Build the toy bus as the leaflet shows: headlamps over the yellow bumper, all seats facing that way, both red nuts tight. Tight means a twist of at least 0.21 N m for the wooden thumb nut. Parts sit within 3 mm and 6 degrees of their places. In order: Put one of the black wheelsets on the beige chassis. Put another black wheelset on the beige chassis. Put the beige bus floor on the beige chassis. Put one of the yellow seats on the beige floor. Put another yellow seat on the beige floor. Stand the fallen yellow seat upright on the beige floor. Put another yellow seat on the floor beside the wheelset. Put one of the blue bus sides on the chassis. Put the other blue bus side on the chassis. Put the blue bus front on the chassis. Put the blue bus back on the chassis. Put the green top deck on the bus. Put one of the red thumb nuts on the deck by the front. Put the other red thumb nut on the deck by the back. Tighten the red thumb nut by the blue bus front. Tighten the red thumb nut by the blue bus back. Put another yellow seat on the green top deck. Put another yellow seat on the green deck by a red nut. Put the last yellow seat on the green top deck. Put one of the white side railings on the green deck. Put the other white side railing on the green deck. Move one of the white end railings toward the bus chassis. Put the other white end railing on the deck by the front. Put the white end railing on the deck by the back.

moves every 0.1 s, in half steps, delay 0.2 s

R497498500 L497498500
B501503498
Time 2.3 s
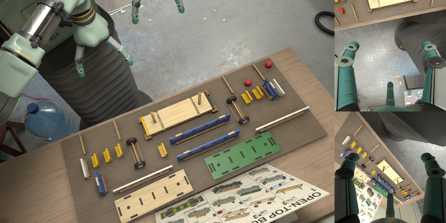C563 R438643369500600500573500568142t500418647i571541647m429541647e402596311 L477637411500600500427500432142t500582647i571459647m429459647e516602463

B503510493
L497498500 B506520486
B510530478
B514540472
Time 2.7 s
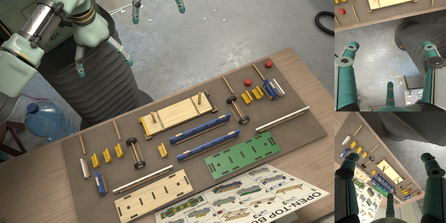C563 R439643369500600500574500567142t500418647i571541647m429541647e402596312 L478636410500600500426500433142t500582647i571459647m429459647e517602463

B517548467
B519554462
B520558458
B521561456
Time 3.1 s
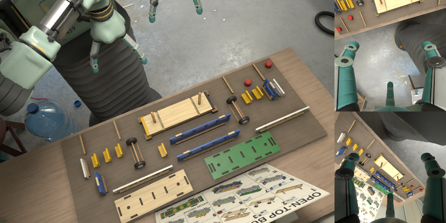C563 R452643372500600500579500561142t500418647i571541647m429541647e409596317 L493637409500600500421500439142t500582647i571459647m429459647e534602459

B522562456
B522561457
R496498499 B520558459
B518553462
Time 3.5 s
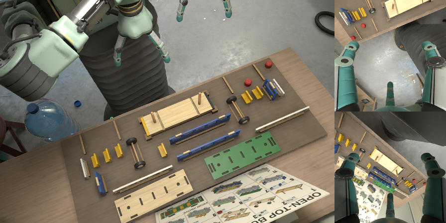C563 R469643374500600500586500551142t500418647i571541647m429541647e419596324 L515637406500600500414500449142t500582647i571459647m429459647e561602450

B516546467
B514538473
B510529479
B506520486
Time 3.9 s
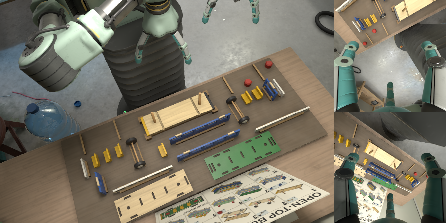C563 R484643374499600500591501542142t500418647i571541647m429541647e429596329 L534637401499600500409500458142t500582647i571459647m429459647e584602438

hold
hold
hold
hold
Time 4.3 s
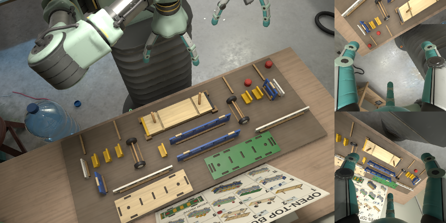C563 R489643373499600500592500538142t500418647i571541647m429541647e433596331 L539637399500600500408500461142t500582647i571459647m429459647e593602433

hold
hold
hold
hold
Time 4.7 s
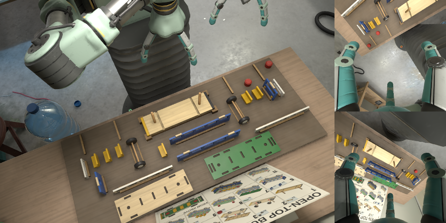C563 R488643373500600500592500539142t500418647i571541647m429541647e434596331 L538636399500600500408500461142t500582647i571459647m429459647e593602434

hold
hold
hold
hold
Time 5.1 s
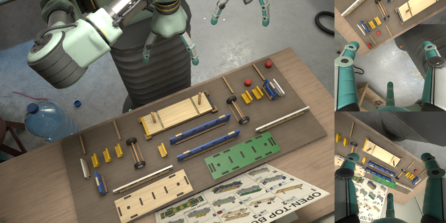C563 R488643373500600500592500539142t500418647i571541647m429541647e434596331 L539637399500600500408500461142t500582647i571459647m429459647e593602434

hold
R489508492499500502500 L501510496498494499500
R478520479498500503500 L502524487498488496500
R461542455497500508500 L506548472496478492500
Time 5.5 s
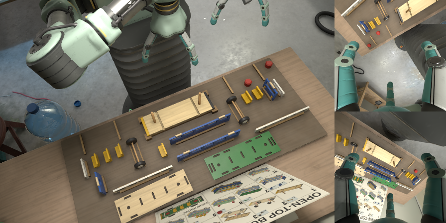C563 R488643373500600500592500539142t500418647i571541647m429541647e434596331 L539637399500600500408500461142t500582647i571459647m429459647e593602434

R447562437496500509500 L509568459494468491500
R436578422496500512500 L513584450492460487500
R430584417495500514500 L515592446492456487500
R428586416494500515500 L517594445494454485500
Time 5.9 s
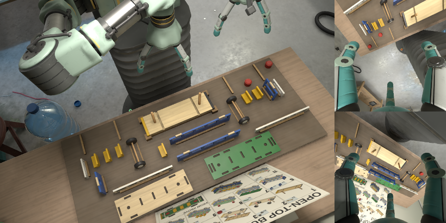C563 R483650366496600498592504538142t500418647i571541647m429541647e429599329 L540644394503600498413502450142t500582647i571459647m429459647e593605432

R428584416492500514500 L517596445494454485500
R428586416492500514500 L517596445494454485500
R428586416492500514500 L517596445495454484500
R428586413494500515500 L517596445496454485500
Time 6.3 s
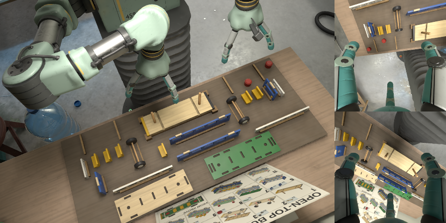C563 R472664352488599495592512538142t500418647i571541647m429541647e417605325 L543659385512599497428507430142t500582647i571459647m429459647e593613426

R428586413495500514500 L518596443498456483500
R428586413495500514500 L518596443498456483500
R428586413492500514500 L518596443499456484500
R430586414492500514500 L518596443500454483500
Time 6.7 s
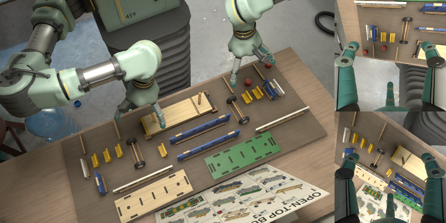C563 R461678339481598493590521538142t500418647i571541647m429541647e407611323 L547675376520598500448511415142t500582647i571459647m429459647e591620419

R431584415492500514500 L518596443502454484500e467546440
R435578421493502512500 L517590448502458484500
R442572431493500512500 L515580454502464487500
R453554447496500509500 L512558464500472490500e475522463
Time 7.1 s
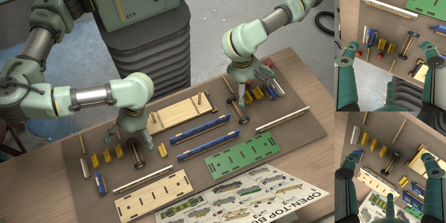C563 R450691325474596489588528537142t500418647i571541647m429541647e399617323 L550690367528596507472515405142t500582647i571459647m429459647e587628410

R468536463495500506500 L508540476500480493500e481512473
R482518481 L504520488e488502483
Le493502490
R496502499
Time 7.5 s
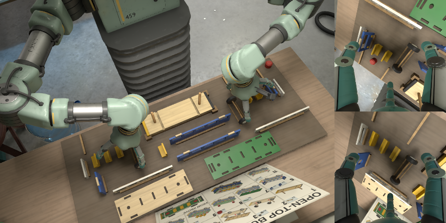C563 R443700316469594487587534536142t500418647i571541647m429541647e395621323 L552700361531594513488517402142t500582647i571459647m429459647e583632404

hold
L499498502
hold
hold
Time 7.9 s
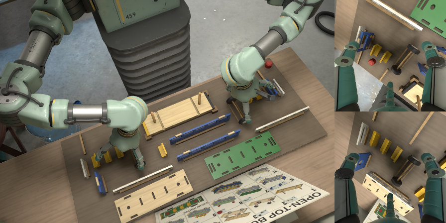C563 R442701315468594487587534536142t500418647i571541647m429541647e394622323 L552701361532594513489517402142t500582647i571459647m429459647e582633403

hold
R499496504 L499496504
hold
hold
R500496503
L499496502
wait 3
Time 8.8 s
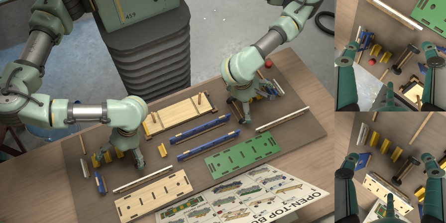C563 R442701315468594487587534535142t500418647i571541647m429541647e394622323 L552701361532594513489517402142t500582647i571459647m429459647e582633403

R500516503
R500536503502500501500
R500556503
R500562503
R500554503
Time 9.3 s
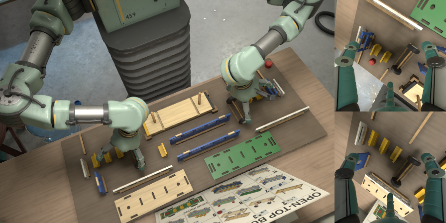C563 R443705315468594487587534536142t500418647i571541647m429541647e396625323 L552701361532594513489517402142t500582647i571459647m429459647e582632403

R500542503
hold
hold
R499502502
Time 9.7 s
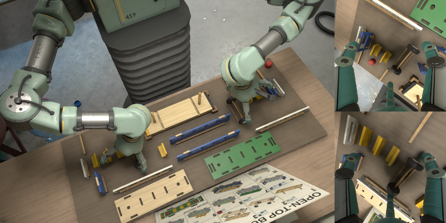C563 R443712315468594488587535536142t500418647i571541647m429541647e397629323 L552701361532594513489517402142t500582647i571459647m429459647e582632403

hold
hold
hold
Rt500504500i497498500m503498500
Rt500512500i490494500m510494500
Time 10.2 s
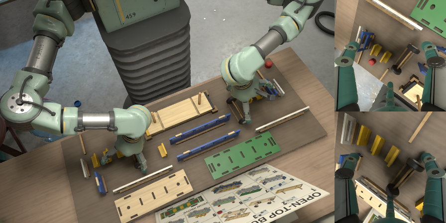C563 R443713315468594487587534536142t500418647i571541647m429541647e397630323 L552701361532594513489517402142t500582647i571459647m429459647e582632403

Ri490494500m510494500
Rt500510499i491495499m509495499
Rt500500501i500500501m500501500
Ri495498502m505498502
Rt500502502i489495503m511495503
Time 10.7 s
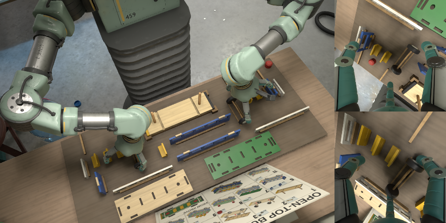C563 R443713315468594487587534536124t500432647i562535646m438535646e397630323 L552701361532594513489517402142t500582647i571459647m429459647e582632403

Rt500507502i485492503m515492503
hold
Rt500504501
hold
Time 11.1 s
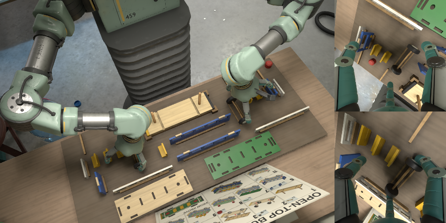C563 R443713315468594487587534536120t500434649i561532648m439532648e397630323 L552701361532594513489517402142t500582647i571459647m429459647e582632403

hold
hold
hold
hold
hold
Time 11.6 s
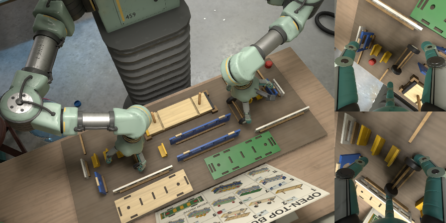C563 R443713315468594488587534536117t500436650i561531648m439531648e397630323 L552701361532594513489517402142t500582647i571459647m429459647e582632403

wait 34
R498496503
R498488503
R499476504
R508454513
R518432526
R532412547
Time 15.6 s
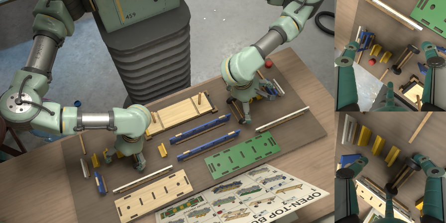C563 R443712316468594487587534536117t500436650i561530648m439531648e396630323 L552701361532594513489517402142t500582647i571459647m429459647e582632403

R543402565
R554398578
R558398586
R561404591
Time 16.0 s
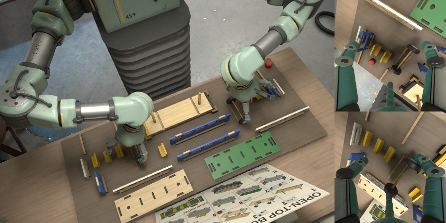C563 R447701321468594487587534536117t500436650i561530648m439531648e399623322 L552701361532594513489517402142t500582647i571459647m429459647e582632403

R562414594
R562454594
R558502589
R542558567
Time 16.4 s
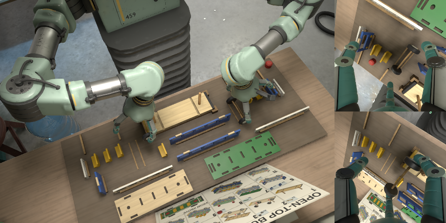C563 R456686334468594487587534536117t500436650i561530648m439531648e409614323 L552701361532594513489517402142t500582647i571459647m429459647e582632403

R526592542
R510600520
R501590508
R498566503
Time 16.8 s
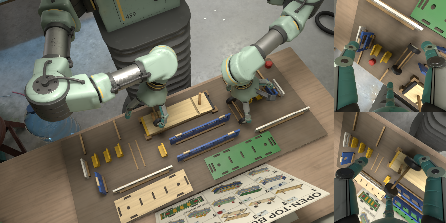C563 R464690346467594487587535536117t500436650i561530648m439531648e422620323 L552701361532594513489517402142t500582647i571459647m429459647e582632403

R498546503e504528501
hold
R499510502
hold
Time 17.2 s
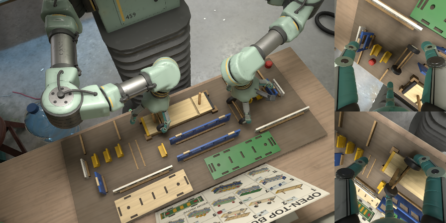C563 R465703347468594487587535536117t500436650i561530648m439531648e424629323 L552701361532594513489517402142t500582647i571459647m429459647e582632403

hold
hold
hold
hold
hold
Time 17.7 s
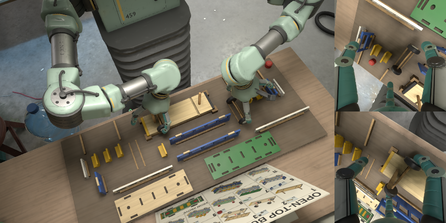C563 R465704347468594487587535536117t500436650i561530648m439531648e424629323 L552701361532594513489517402142t500582647i571459647m429459647e582632403

R496498502
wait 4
R500508503
R504520505
R504532505498500499500
R505534504
R502526504
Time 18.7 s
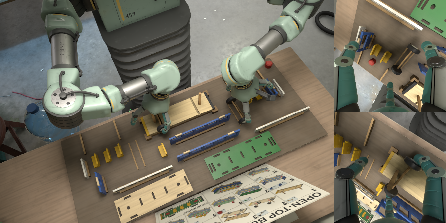C563 R465706347468594487587535536117t500436650i561530648m439531648e424630323 L552701361532594513489517402142t500582647i571459647m429459647e582632403

R500518503
R499510502
R499508502
R499510502
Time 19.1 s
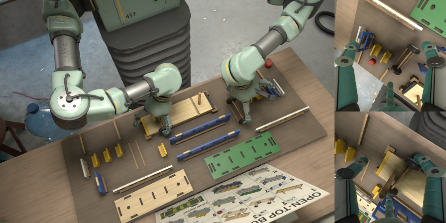C563 R465710347468594487587534535117t500436650i561530648m439531648e425634324 L552701361532594513489517402142t500582647i571459647m429459647e582632403

R499512502
hold
hold
R497500500
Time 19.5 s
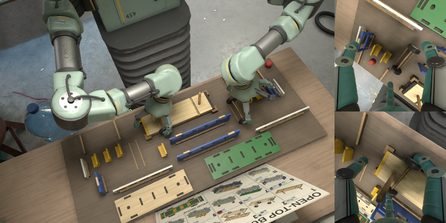C563 R466712347468594487587534535117t500436650i561530648m439531648e425635324 L552701361532594513489517402142t500582647i571459647m429459647e582632403

hold
hold
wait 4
Ri487497502m513497502 L498516503
Rt500495500i494500502m506500502 L496536505
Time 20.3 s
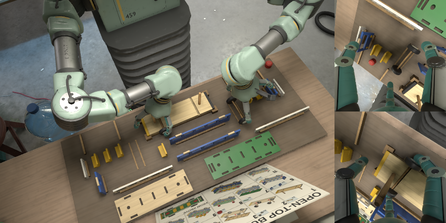C563 R466713347468594487587534536117t500436650i561530648m439531648e425636324 L552701361532594513489517402142t500582647i571459647m429459647e582632403

Rt500487498i504506500m496506500 L496556505500498500500
Rt500483497i510510498m490510498 L496564502
Ri510510497m490510497 L497556500
R498498503i507506498m493506498 L497542500
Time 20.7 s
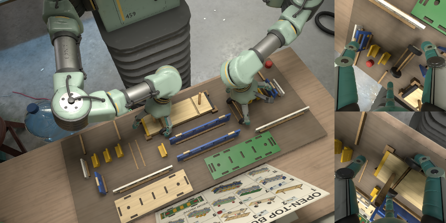C563 R465713347468594487587534535132t500425648i565535648m436536648e425636324 L552708361532594513490517402142t500582647i571459647m429459647e582637402

L498524503
Ri500501500m499500500 L498510503
hold
hold
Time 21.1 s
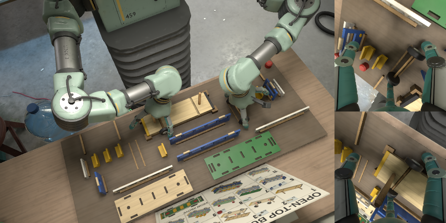C563 R465713347468594487587534535142t500418647i572541646m429542646e425636324 L552713361531594513490517402142t500582647i571459647m429459647e581640402

hold
R499482502i500499500m501500500 Lt500492500i493504500m507504500
R499460502 Lt500488500i489506500m511506500
R500424500 Lt500489500i490506500m510506500
R498394499 Lt500491500i496502500m504502500
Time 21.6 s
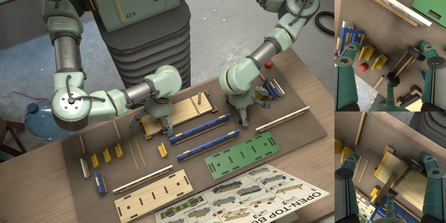C563 R465712347468594487587534536142t500418647i571541647m429541646e425636324 L552714361531594513490517402139t500577647i567461647m433461647e581641403

R500374487501500498500 Lt500502500i496502500m499500500
R500370470502500494500 Lt500503501i497502501m505504501
R503394440507500488500 Lt500499501i491505501m512508502
R506426409509498482500 Lt500491502i486508501m517510502
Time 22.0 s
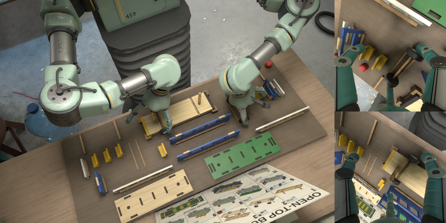C563 R466697346469594487587534536142t500418647i571540647m429541646e424626323 L552714361531594513490517402125t500571647i559466647m438463647e581641403

R508470383511498476500 Lt500488502i487507501m513509502
R511504370511498473500 Lt500484501i488507499m513512500
R509530366512498471500 Lt500483501i492505499m512515500
R509544366512498471500 Lt500487501i497502499m510515500
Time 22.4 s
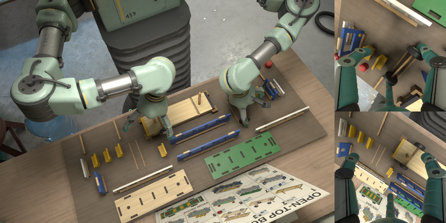C563 R468686332478597491590523538142t500418647i571540647m429541646e414617323 L552714361531594513490517402111t500572647i546473648m445464648e581641403

R510550367511498473500 Lt500492501i504498500m507515501
R509554369509498472500 Lt500494501i507496501m504513501
R511556370509498472500 Lt501495500i508495500m503511500
R511556373509498472500 L499496502t501496501i507496500m503508501
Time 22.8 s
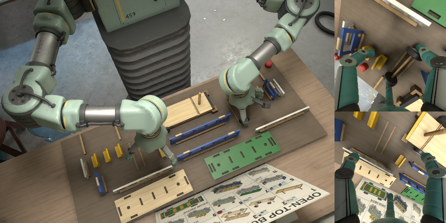C563 R470694309495600499592505540142t500418647i571540647m429541646e404625322 L552714361532594513490517402110t500571647i544474648m443464647e581641403

R508558383509498474500 L499488502i506497500m504507501
R509556399507498478500 L499474502t500497501i505498500m504506501
R506550426505500484500 L496450502m504505501
R504538455503500490500 L490428503i502498499
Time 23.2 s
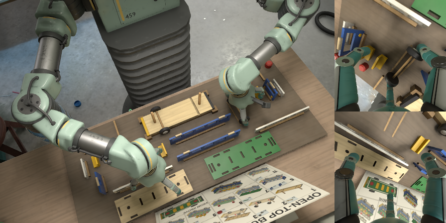C563 R472702292507600504591492541142t500418647i571540647m429541646e405632322 L552713361532594513490517402117t500572646i551471648m441465646e581641403

R500524480 L475404506t500497500m504504501
L458390509t500495501i499500500m506506501
R500502500 L435386513t500493501i497502500m507507501
L416392514
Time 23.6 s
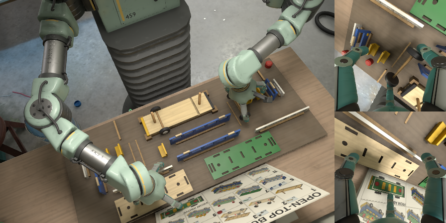C563 R473708284513599507590485541142t500418647i571540647m429541646e409638323 L549700362531594513490517402119t500572646i553469647m441465646e581632401

L400406517m507508501
L387420517t500495501m505507501
L378440518i501499500m504507501
L374460517t500496501i502499500m504506501
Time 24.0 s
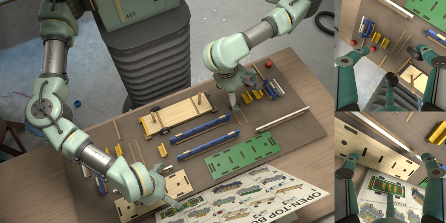C563 R473708284513599506590485541142t500418647i571540647m429541646e409638323 L538686363532594513490517402116t500572646i551471647m442465646e578624396

L383504519t500496501i503498500m503505501
L400548517t500497501
L432588514m503504501
L461606508
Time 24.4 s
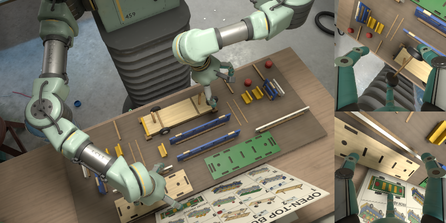C563 R473708284513599506590485540142t500418647i571540647m429541646e409638323 L519681366532594513490517402118t500572646i553469647m441465646e566621385

L484604505t500494501i498501500m505506501
L495590504t500491501i495503500m509508501
L498566503t500490501i493504500m511510501
L499542504t500491501i495503500m510510501e499522502
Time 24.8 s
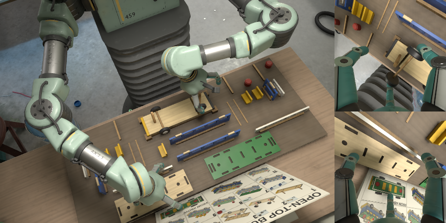C563 R473708283513599506590485540142t500418647i571540647m429541646e409638323 L512697367532594513490517402118t500572647i553469647m441465646e559633380

L500522503t500494501i500501500m506509501
Lt500495501i503498500m504508501
Lt500496501i504497500m503507501
Li504497500m503506501
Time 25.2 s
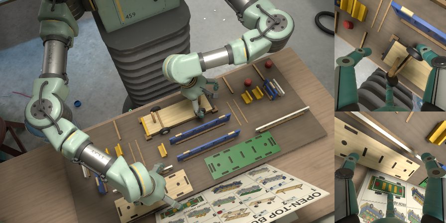C563 R473708284513599506590485540142t500418647i571540647m429541646e409638323 L512704367532594513490517402113t500572646i548473647m443464646e559639380

L500498503t500496501i504498500m503505501
Lt500497501
hold
Lm503504501
R501496506 Lt500495501i499501500m504506501
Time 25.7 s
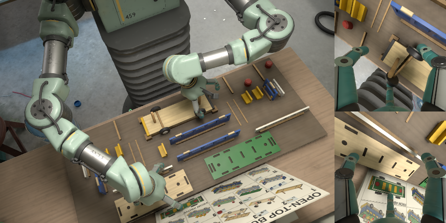C563 R473708284513599506590485540142t500418647i571540647m429541646e409638323 L512705367532594513490517402119t500573646i553469647m441465646e559638380

R504496505 Lt500492501i496502500m508508501
Lt500490501i493504500m510509501
Lm511510501
Lt500493501i498501500m508509501
Lt500495501i502499500m505509501
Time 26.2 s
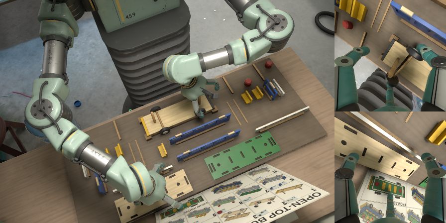C563 R473708284513599506590485540142t500418647i571540647m429541646e409638323 L512705367532594513490517402114t500571647i549472647m442464646e559639380

R499498504 Lt500496501i504498500m504508501
Li505497500m503507501
Rt500508500i492496500m508495500 L499504502t500496501m503505501
Rt500512500i489494500m511493500 L499516502498498499500t500497501i503498500
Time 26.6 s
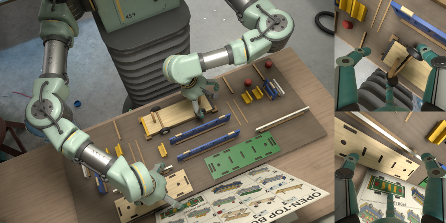C563 R473708284513599506590485540142t500418647i571540647m429541646e410638323 L512705367532594513490517402115t500572646i549472647m442465646e559639380

Rt500511500i490495500m510494500 L498528503498496499500
Rt500509500i491495500m510494500 L498534503i502499500m503504501
Rt500506500i490495500m511494500 L498530503i501500500
Rt500505500i490494500m511494500 L499522502497498500500t500493501i497502500m506507501
